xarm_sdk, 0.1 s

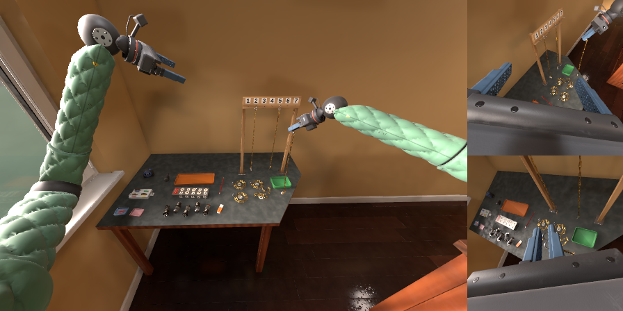R 915 -224 492, 48 56 -68, 63 -76 -18, 12. L 771 271 762, 64 -62 -45, -77 -55 -34, 110. Camera 154 7 820, 83 7 -55, 9 -100 0
right.set_servo_cartesian([915.3, -224.0, 492.5, -165.4, -45.6, 29.2])
right.set_gripper_position(93)
left.set_servo_cartesian([771.2, 270.9, 762.0, -142.8, -55.9, -86.6])
left.set_gripper_position(850)

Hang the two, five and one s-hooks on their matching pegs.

right.set_servo_cartesian([925.3, -203.1, 538.3, -168.5, -50.7, 25.4])
right.set_gripper_position(0)
left.set_servo_cartesian([770.9, 270.8, 762.2, -142.8, -55.9, -86.7])
